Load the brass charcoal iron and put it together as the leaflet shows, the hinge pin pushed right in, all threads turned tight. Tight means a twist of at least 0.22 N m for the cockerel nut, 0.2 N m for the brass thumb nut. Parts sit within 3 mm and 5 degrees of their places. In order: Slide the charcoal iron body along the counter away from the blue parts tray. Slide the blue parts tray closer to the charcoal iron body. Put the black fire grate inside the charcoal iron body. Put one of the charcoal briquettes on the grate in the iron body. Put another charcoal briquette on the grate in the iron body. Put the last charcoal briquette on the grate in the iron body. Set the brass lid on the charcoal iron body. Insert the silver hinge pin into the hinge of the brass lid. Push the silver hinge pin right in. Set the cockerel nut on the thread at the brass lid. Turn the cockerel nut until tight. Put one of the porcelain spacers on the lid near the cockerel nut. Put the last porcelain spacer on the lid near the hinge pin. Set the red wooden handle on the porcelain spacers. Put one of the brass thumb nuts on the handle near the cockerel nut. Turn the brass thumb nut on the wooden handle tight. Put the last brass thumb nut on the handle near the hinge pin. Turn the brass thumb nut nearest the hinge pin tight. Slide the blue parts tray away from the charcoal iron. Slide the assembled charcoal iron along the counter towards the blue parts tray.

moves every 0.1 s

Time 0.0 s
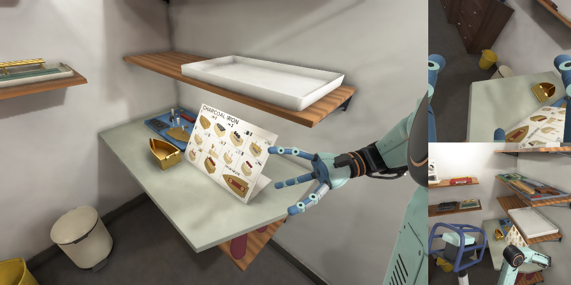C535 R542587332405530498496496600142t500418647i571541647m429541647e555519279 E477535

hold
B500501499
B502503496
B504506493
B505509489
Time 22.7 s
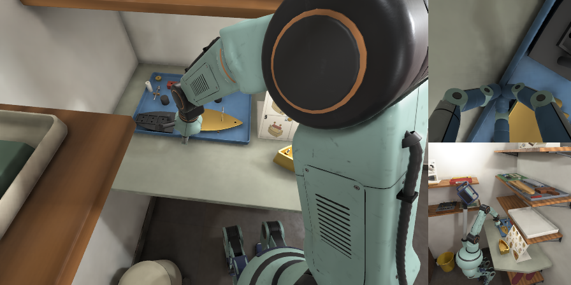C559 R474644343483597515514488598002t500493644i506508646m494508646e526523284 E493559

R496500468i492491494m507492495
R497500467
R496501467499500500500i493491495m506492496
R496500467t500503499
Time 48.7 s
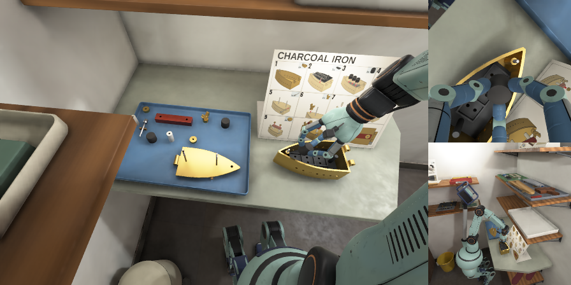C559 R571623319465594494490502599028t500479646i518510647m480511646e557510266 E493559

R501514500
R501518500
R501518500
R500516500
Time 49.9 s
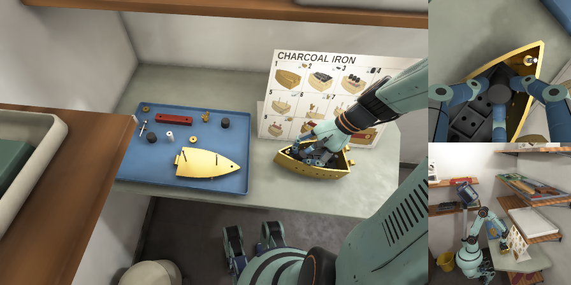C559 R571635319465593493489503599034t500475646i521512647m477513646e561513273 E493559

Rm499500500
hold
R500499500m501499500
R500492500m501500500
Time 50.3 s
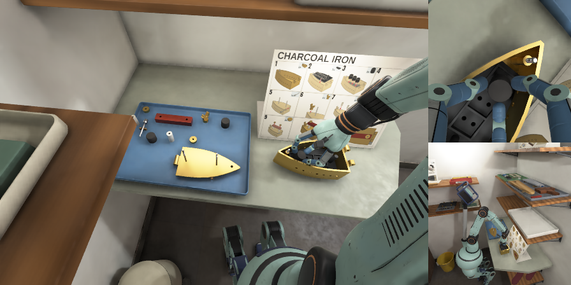C559 R571635319465593493489503599036t500474646i522513647m477512646e561513273 E493559

R500484500
R500482500i501501500
R500484500m500501500
R500490500t500499500
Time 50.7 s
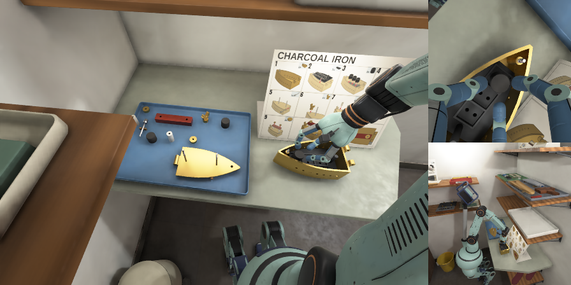C559 R571627319465594493490503599037t500474646i523513647m477513646e559511269 E493559

R500497500500500501500m499501500
hold
hold
R497494501504501497500t500496500i504502499m496502500
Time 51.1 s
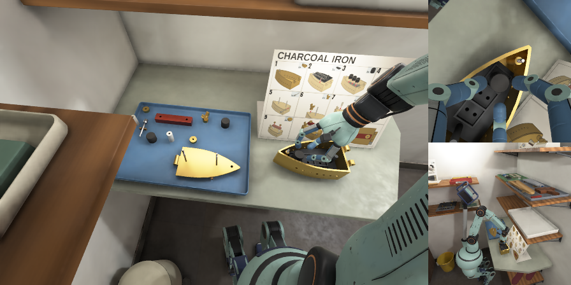C559 R571627319465594494490502599038t500473646i523514647m477514646e559511268 E493559

R493487503508502495500
R485483506513502492500
R477483511517503488500i502501500
R467485517521505486500
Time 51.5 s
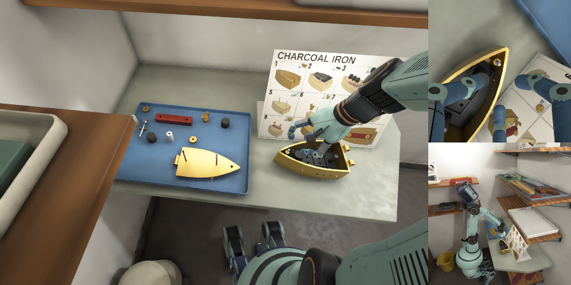C559 R564620324480597516493482598046t500469646i527516646m473516646e551506254 E493559

R460489522522505486500
R456493526518504489500
R453497529513503494500
R452503531508501498500
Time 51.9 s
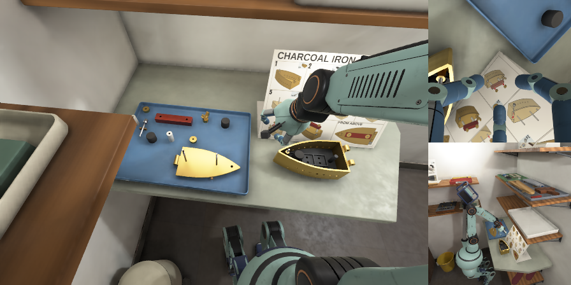C559 R545618336495592540494460592046t500469646i527516646m473516646e550505244 E493559

R452507530503500501500
R453511530498500502500
R454514530494501502500
R457518530489501501500
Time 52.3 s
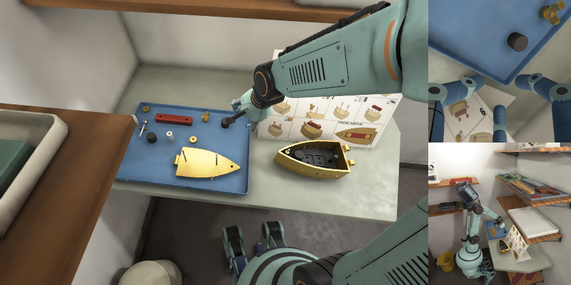C559 R525623349495594535495465593046t500469646i527516646m473516646e548508260 E493559

R459521528485500500500
R467522523485500499500
R475521517486500499500
R484517511490500499500
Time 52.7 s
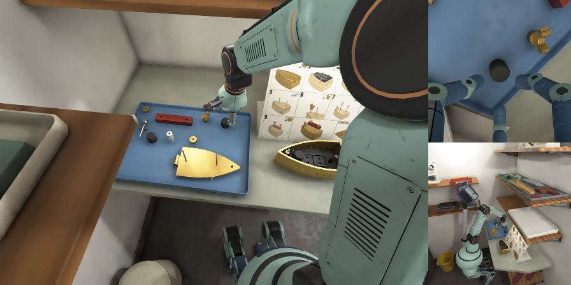C559 R512632358497599514495486599046t500469646i527516646m473516646e540518281 E493559

R491512506494500499500
R497506503497500500500
hold
hold
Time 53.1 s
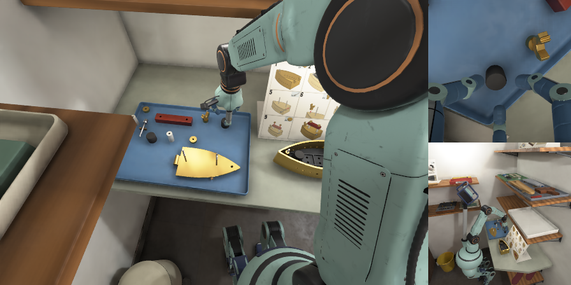C559 R510634359497600509495490599046t500469646i527516646m473516646e537521287 E493559

hold
R500507498
R500514497
R500516498
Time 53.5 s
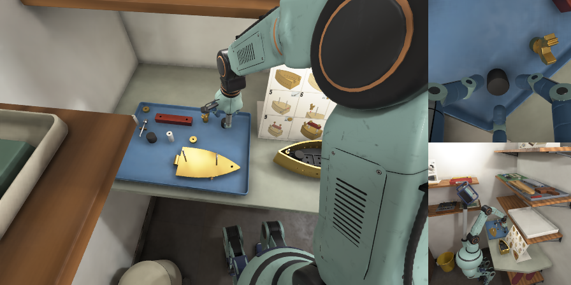C559 R510638358497599510495490599046t500469646i527516646m473516646e537522287 E493559

R500515500
hold
R500502500
hold
Rt500504500i496498500m504498500
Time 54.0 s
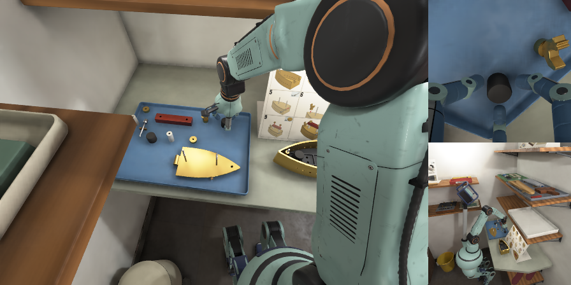C559 R510641358497599510495490599046t500469646i527516646m473516646e536523289 E493559

hold
Rt500504500i496498500m504498500
Rt500504500i496498500m504498500
Rt500504500i496498500m504498500
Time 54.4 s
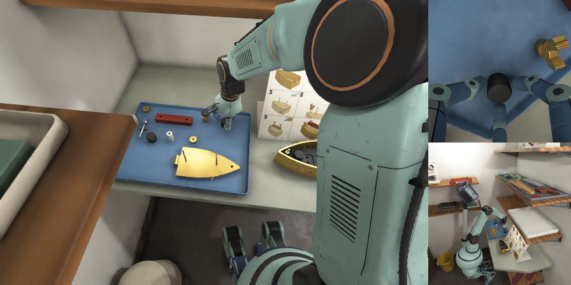C559 R510641358497599510495490599038t500473646i523514646m477514646e537523289 E493559

Rt500504500i496498500m504498500
Rt500504500i496497500m504497500
Rt500504500i496497500m504497500
Rt500501499i498498499m502498499
Rt500504498i494496497m506496497
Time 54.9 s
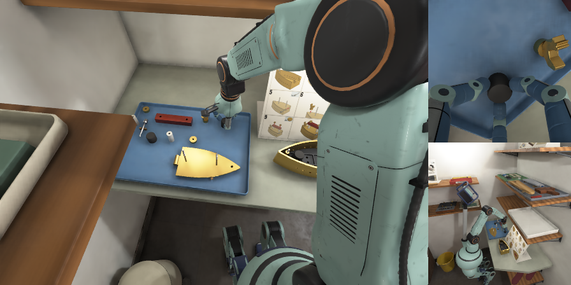C559 R510641358497599510495490599030t500477647i520512647m480512647e537523289 E493559

Rt500508497i490494495m510494495
Rt500509497m511494495
hold
hold
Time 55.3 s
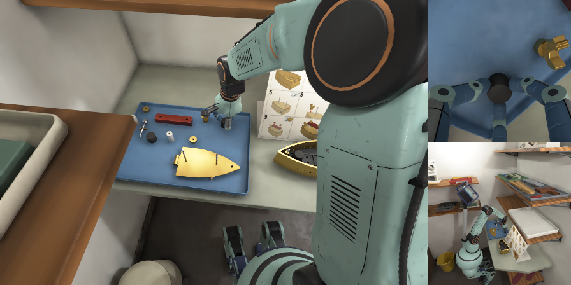C559 R510641358497599510495490599028t500478646i519511646m481511646e537523289 E493559

R500495500i490495495
R500490500
R500488500
R500489500
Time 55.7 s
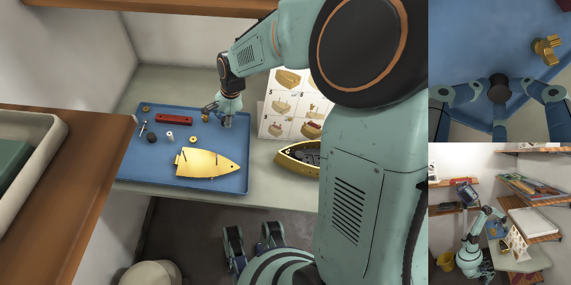C559 R510638358497599510495490599028t500478646i519511646m481511646e537522288 E493559

R500494500
hold
hold
hold
R504493497503500500500
